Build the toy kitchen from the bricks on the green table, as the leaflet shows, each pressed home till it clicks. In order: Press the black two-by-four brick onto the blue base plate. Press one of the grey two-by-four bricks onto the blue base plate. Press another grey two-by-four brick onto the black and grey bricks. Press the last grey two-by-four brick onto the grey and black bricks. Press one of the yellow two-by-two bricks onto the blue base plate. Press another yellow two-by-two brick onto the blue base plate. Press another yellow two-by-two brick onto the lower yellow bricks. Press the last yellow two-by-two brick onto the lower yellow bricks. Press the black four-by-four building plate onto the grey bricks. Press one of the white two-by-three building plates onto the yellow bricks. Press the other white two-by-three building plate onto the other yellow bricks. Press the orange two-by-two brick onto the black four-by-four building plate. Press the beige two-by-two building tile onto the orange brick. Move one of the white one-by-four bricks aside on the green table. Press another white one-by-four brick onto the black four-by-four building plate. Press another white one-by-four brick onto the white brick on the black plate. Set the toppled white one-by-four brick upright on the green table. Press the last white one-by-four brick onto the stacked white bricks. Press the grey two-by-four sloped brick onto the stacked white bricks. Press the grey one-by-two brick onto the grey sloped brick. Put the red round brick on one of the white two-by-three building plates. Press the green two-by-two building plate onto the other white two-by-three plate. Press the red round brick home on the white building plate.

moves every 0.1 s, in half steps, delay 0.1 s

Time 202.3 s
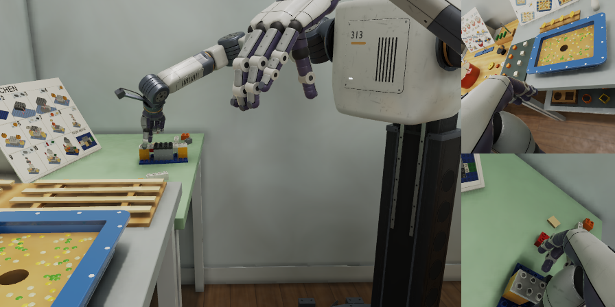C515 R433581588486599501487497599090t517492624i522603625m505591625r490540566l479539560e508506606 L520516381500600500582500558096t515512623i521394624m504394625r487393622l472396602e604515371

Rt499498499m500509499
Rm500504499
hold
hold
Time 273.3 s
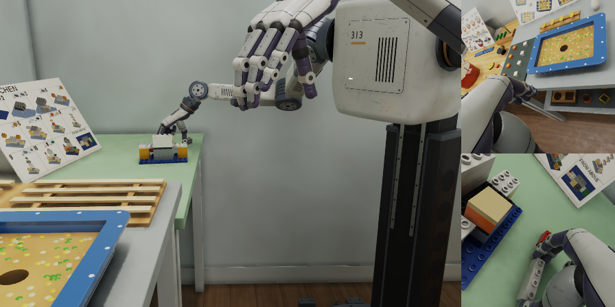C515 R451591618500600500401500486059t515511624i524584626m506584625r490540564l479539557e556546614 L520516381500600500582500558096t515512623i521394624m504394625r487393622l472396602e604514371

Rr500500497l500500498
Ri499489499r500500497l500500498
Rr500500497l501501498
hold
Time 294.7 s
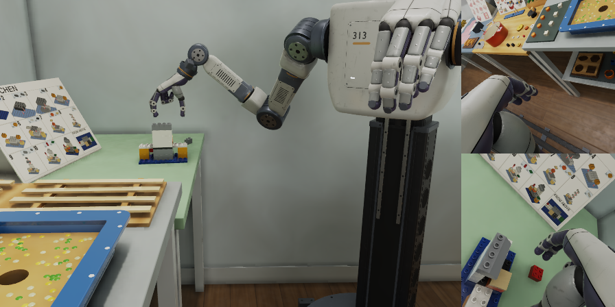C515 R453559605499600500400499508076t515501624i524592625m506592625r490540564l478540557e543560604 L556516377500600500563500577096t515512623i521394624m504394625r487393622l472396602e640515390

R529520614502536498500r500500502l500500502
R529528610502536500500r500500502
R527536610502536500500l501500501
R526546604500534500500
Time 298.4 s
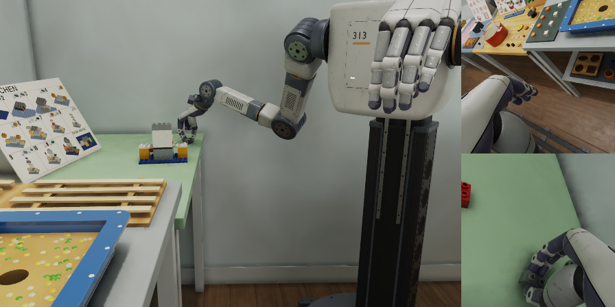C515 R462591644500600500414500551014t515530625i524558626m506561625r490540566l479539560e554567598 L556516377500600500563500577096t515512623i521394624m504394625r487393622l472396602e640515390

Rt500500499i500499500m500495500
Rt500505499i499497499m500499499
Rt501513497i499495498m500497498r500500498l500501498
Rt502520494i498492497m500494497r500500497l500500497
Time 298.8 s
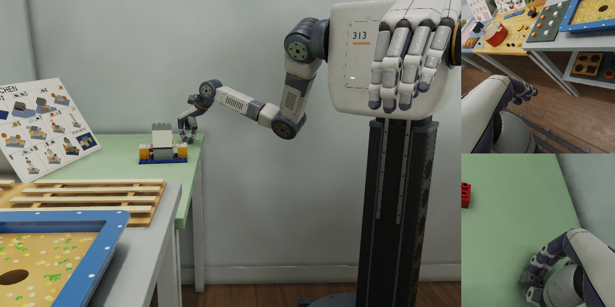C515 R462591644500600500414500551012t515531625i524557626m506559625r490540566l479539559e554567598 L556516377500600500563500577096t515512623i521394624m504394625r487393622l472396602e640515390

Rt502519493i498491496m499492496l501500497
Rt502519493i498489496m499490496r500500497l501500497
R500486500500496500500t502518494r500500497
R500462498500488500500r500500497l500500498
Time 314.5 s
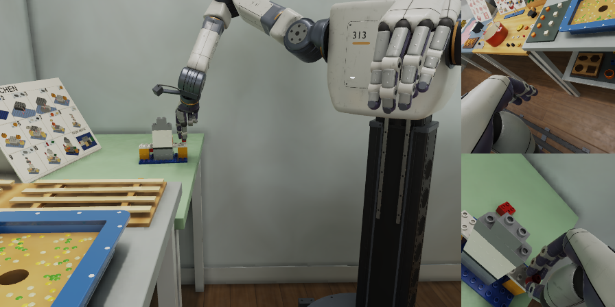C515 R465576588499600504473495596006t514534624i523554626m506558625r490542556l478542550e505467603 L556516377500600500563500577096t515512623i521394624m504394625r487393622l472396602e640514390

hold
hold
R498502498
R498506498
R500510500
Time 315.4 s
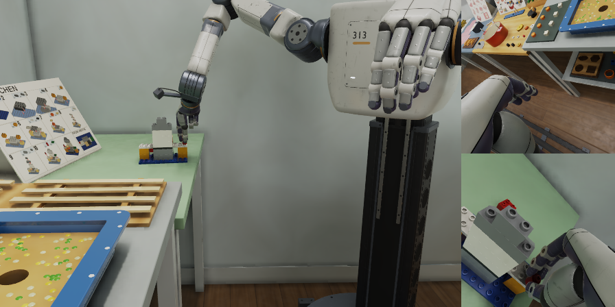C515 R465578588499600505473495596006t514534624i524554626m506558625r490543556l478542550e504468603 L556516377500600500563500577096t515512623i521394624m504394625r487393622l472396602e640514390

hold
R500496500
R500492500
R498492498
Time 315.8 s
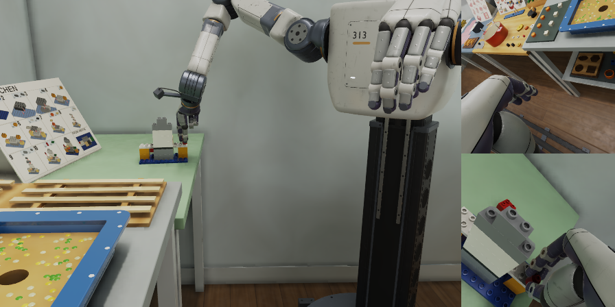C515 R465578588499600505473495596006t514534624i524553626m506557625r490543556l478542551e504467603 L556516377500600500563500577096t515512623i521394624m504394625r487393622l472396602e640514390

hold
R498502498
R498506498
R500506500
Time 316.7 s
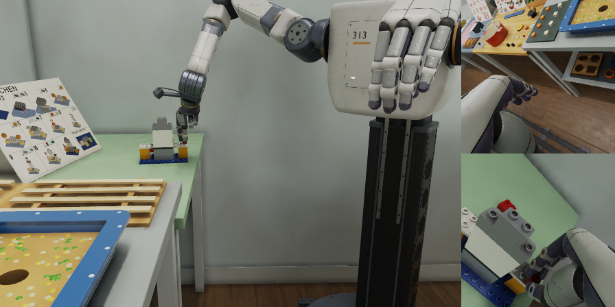C515 R465578588499600505473495596006t514534624i524553626m506557625r490543556l478542551e504467603 L556516377500600500563500577096t515512623i521394624m504394625r487393622l472396602e640514390

R500494500
hold
hold
hold
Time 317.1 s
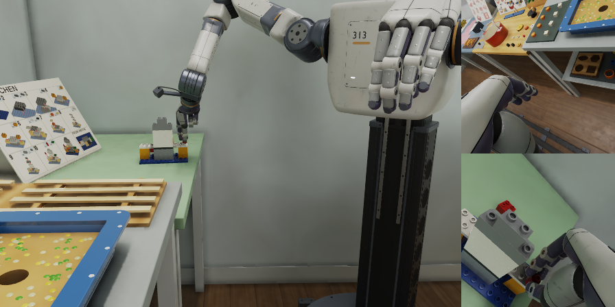C515 R465577588499600505473495596006t514534624i524553626m506557625r490543556l478542551e504467603 L556516377500600500563500577096t515512623i521394624m504394625r487393622l472396602e640514390

R498498500
R500496500
R500494500
hold
hold
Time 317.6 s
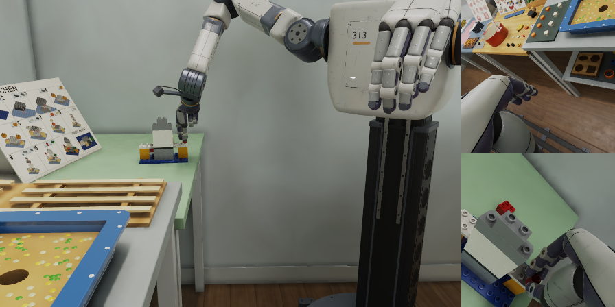C515 R465576588499600505473495596006t514534624i524553626m506557625r490543556l478542551e505466603 L556516377500600500563500577096t515512623i521394624m504394625r487393622l472396602e640514390

hold
R500500498498500506500
R500502496497500510500
R502506500
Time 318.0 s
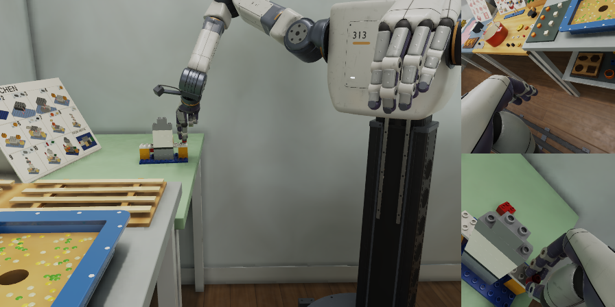C515 R465576587495600503473495596006t514534624i524553626m506557625r490543556l478542551e505466603 L556516377500600500563500577096t515512623i521394624m504394625r487393622l472396602e640514390

R504508504
R502506504
hold
hold
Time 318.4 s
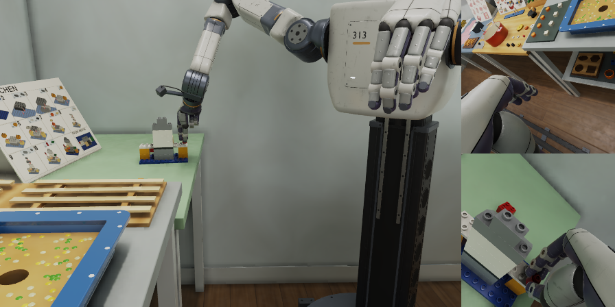C515 R465577588494600503473495596006t514534624i524553626m506557625r490543556l478542551e505466603 L556516377500600500563500577096t515512623i521394624m504394625r487393622l472396602e640514390

hold
R500504500t502522492i497488495m500489495
R500508500t502523491m500489494
R500510500m500488494
R502510500
hold
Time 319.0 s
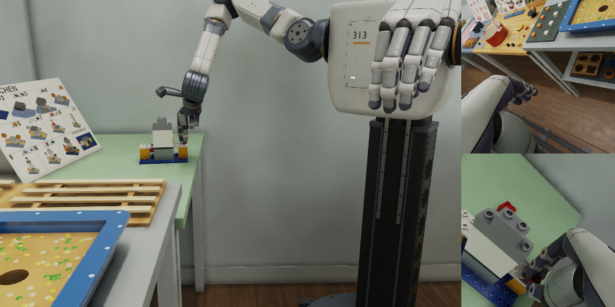C515 R465578588494600504473495596006t514534624i523553626m506557625r490543556l478542551e504467603 L557516377500600500563500577096t515512623i521394624m504394625r487393622l472396602e640514390

R500510500
hold
hold
R502512502498500500500
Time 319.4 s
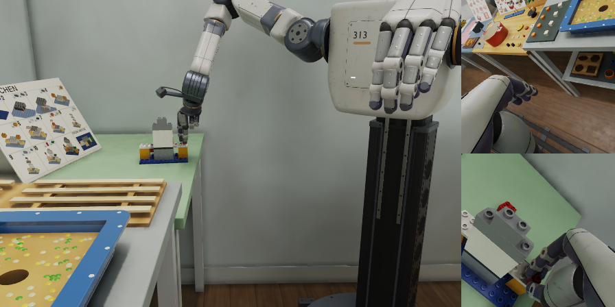C515 R465578588494600504473495596006t514534624i523553626m506557625r490543556l478542551e504467603 L557516377500600500563500577096t515512623i521394624m504394625r487393622l472396602e640514390

R502514504492500503500
R502514504490500503500
R504514504488500503500
R504514504490500503500
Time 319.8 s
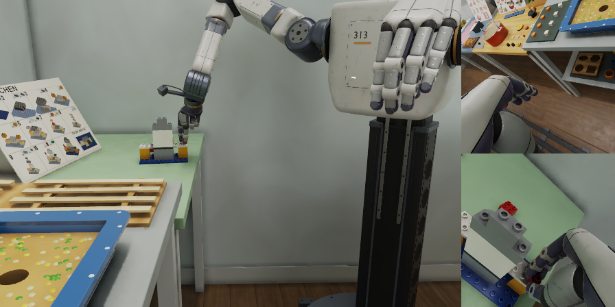C515 R465578588491600498473499596006t514534624i523552626m506557624r490543556l478542551e506465604 L557516377500600500563500577096t515512623i521394624m504394625r487393622l472396602e640514390

hold
R502516500500500498500
R500516498508500495500
R500516498508500493500
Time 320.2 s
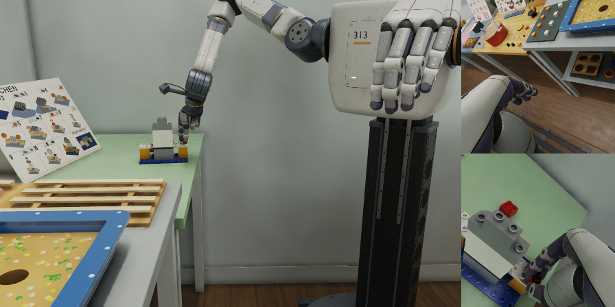C515 R465578588491600498473499596006t514534624i523552626m507557624r490543556l478542551e506465604 L557516377500600500563500577096t515512623i521394624m504394625r487393622l472396602e640514390

R500516498506500494500
hold
hold
hold
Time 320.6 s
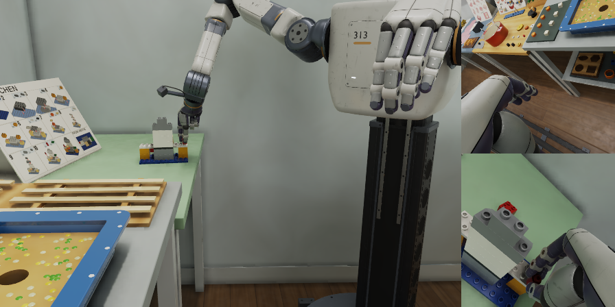C515 R465578588492600502473496596006t514534624i523552626m507557624r490543556l478542551e505467603 L557516377500600500563500577096t515512623i521394624m504394625r487393622l472396602e640514390

R502516502496500500500t504524491m499489495
R502518504490500501500
R504518506486500503500
R504520506486500503500i497488495
R504520506488500503500
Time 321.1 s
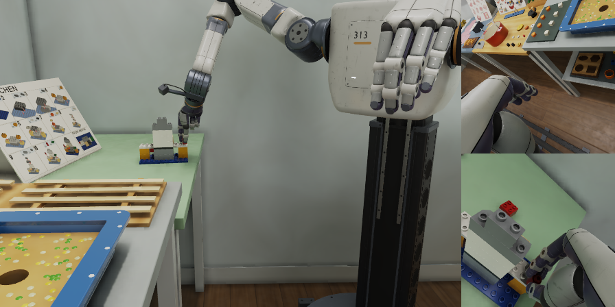C515 R465578588490599496473502596006t514534624i523552626m506557624r490543556l478542551e507464604 L557516377500600500563500577096t515512623i521394624m504394625r487393622l472396602e640514390

hold
R502518502500500496500
R500520498510500493500
R500520498512500493500
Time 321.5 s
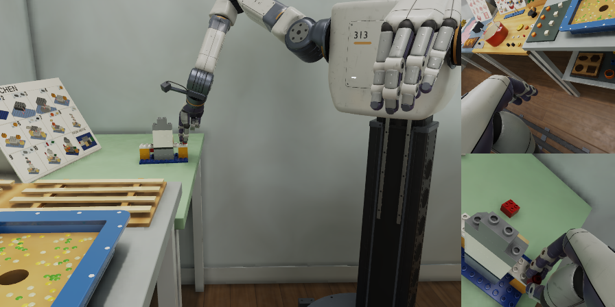C515 R465578588489599493473504596006t514534624i523552626m506557624r490543556l478542551e507464604 L557516377500600500563500577096t515512623i521394624m504394625r487393622l472396602e640514390

hold
hold
hold
R502520502496500498500
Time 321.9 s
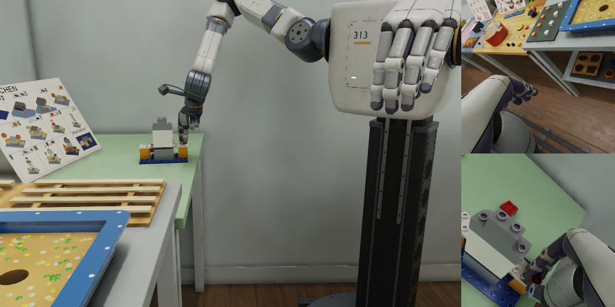C515 R465578588491600498473499596006t514534624i523552625m506557624r490543556l478542551e506466604 L557516377500600500563500577096t515512623i521394624m504394625r487393622l472396602e640514390

R504522504492500501500
R504524506488500503500
R504524506484500503500
R504524506486500501500
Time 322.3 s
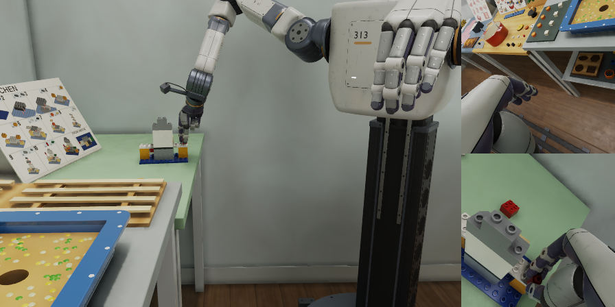C515 R465579588488599491473505596006t514533624i523551625m506557624r490543556l478542551e508464604 L557516376500600500563500577096t515512623i521394624m504394625r487393622l472396602e640514390

hold
R504524500502500496500
R502524498510500493500
R502522498512500493500
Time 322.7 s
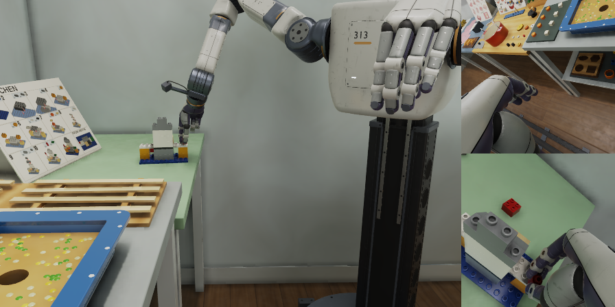C515 R465579588488599492473505596006t514533624i523551625m506557624r490543556l478542551e508464604 L557516377500600500563500577096t515512623i521394624m504394625r487393622l472396602e640514390

R502522498508500495500
hold
hold
hold
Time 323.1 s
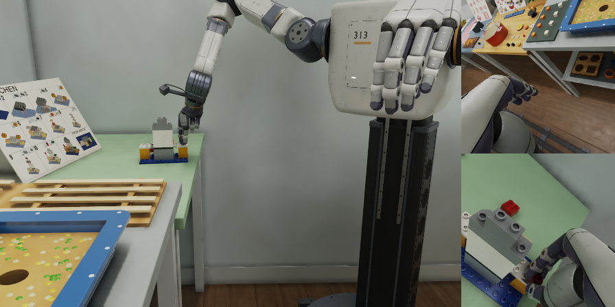C515 R465579588489599496473501596006t514533624i523551625m506557624r490543556l478542551e506465604 L557516377500600500563500577096t515512623i521394624m504394625r487393622l472396602e640514390

R504522502496500498500
R506526504488500501500
R506526506484500507500
R506524506481500509500
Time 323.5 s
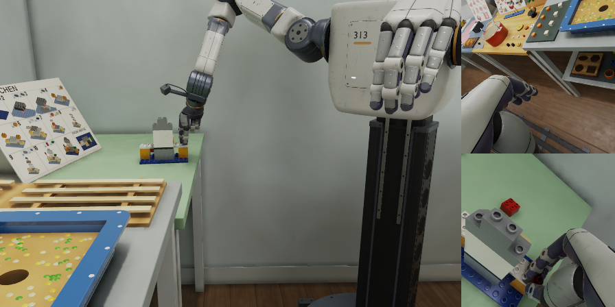C515 R465580589486599490473506596005t514533625i522549625m506556623r490543556l478542551e508464604 L557516377500600500564500577096t515512623i521394624m504394625r487393622l472396602e640514390

R506526504484500505500
hold
R504528498496500498500
R502528496504500494500
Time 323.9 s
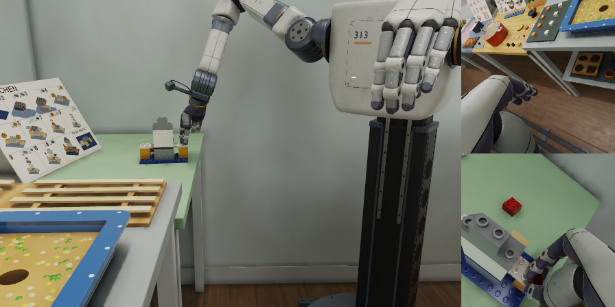C515 R465580589483597485473510596005t515532625i522549624m506555622r490543556l478542551e510463605 L557516377500600500563500577096t515512623i521394624m504394625r487393622l472396602e640514390

R502528496506500492500
hold
hold
hold
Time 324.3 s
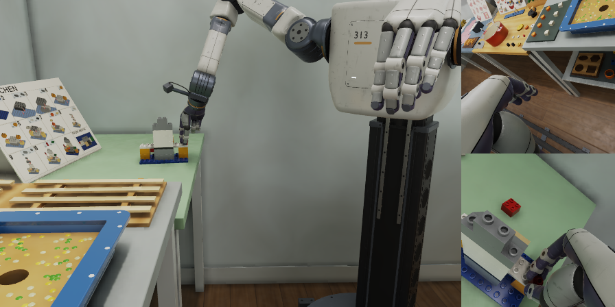C515 R465580589485598489473507596005t515532625i522548624m506555622r490543556l478542551e508464605 L557516376500600500563500577096t515512623i521394624m504394625r487393622l472396602e640514390

R502530498499498492500
R500532496503498486500
R498534496505500480500
R498534494507500478500
R498536494505500480500
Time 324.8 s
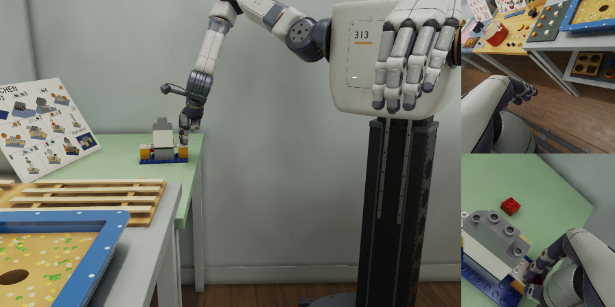C515 R465580589492599493474505596005t515531625i522548624m506555623r490543556l478542551e506465604 L557516376500600500563500577096t515512623i521394624m504394625r487393622l472396602e640514390

hold
R504536496496498498500
R506536498492498507500
R506536498489498509500
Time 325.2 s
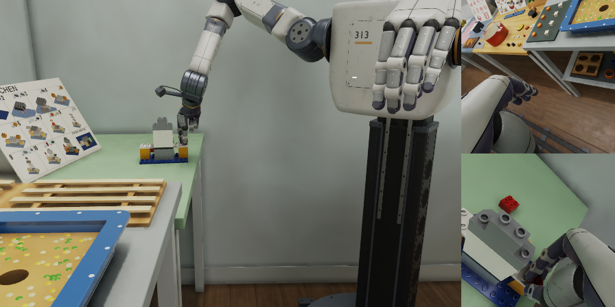C515 R465580589494600494474504596005t515531625i522548624m506554623r490543556l478542551e506465604 L557516377500600500563500577096t515512623i521394624m504394625r487393622l472396602e640514390

hold
R504534496
hold
hold
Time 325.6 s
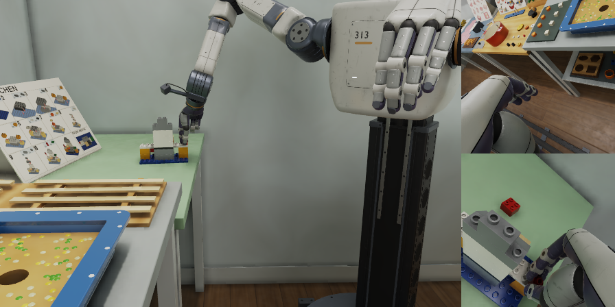C515 R465580589489599491473505596005t515531625i522548624m506554622r490543556l478542551e507465604 L557516376500600500563500577096t515512623i521394624m504394625r487393622l472396602e640514390

R498506500t502521493i499495497m500494498
R502506498t500507498i500498499m500498499
R500508498t500498500i500500499m500500499
Rt500497500i500502500m500503500
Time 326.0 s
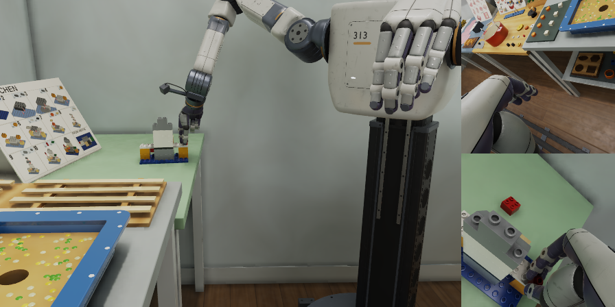C515 R465580589490599491473506596006t515531625i522549624m506555623r490543556l478542551e508464604 L556516377500600500563500577096t515512623i521394624m504394625r487393622l472396602e640514390

R502506496t500495500i500505500m500505500
R502500498t500492500i501518502m500513502r500498503l500498504
R502480498t500496500i501521501m500516503r500499503l500499503
R500456500t500500499m500516503r500498506l501498506
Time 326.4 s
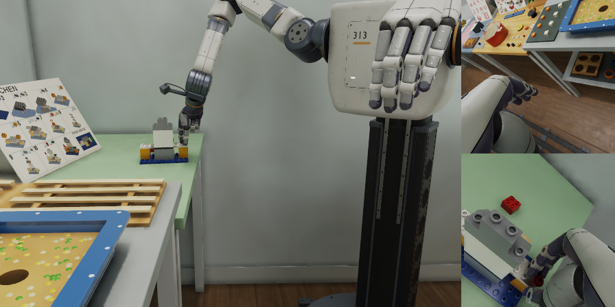C515 R465580589491599490473507596022t515524625i523560625m506562623r490542558l478541552e509463604 L556516377500600500563500577096t515512623i521394624m504394625r487393622l472396602e640514390

R500426500i500505500m500506502l501499503
R500408500i500499500m500497500l500500502
R500402500t500501500m500494500r500500502l500500502
R500410500i500498500r500500502
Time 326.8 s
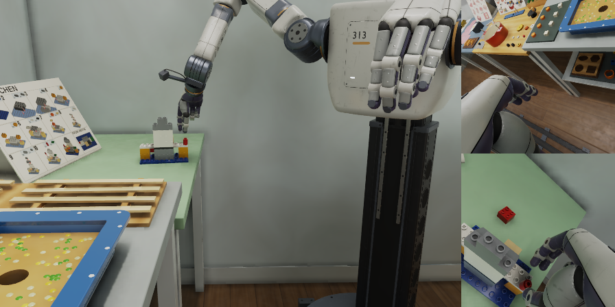C515 R465562589491599490473507596029t515525624i523569625m506570625r490541563l478540557e519451603 L556516377500600500563500577096t515512623i521394624m504394625r487393622l472396602e640514390

R500428500r500500502
R500448500m500499500r500500502l500500502
R500472500
hold
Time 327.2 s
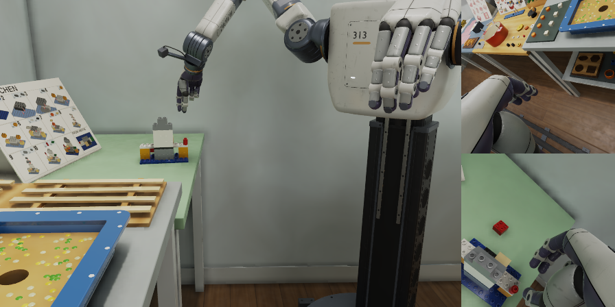C515 R465551589491599490473507596027t515526624i523567625m506568625r490541565l478539559e527444602 L557516377500600500563500577096t515512623i521394624m504394625r487393622l472396602e640514390

hold
hold
hold
B500500501
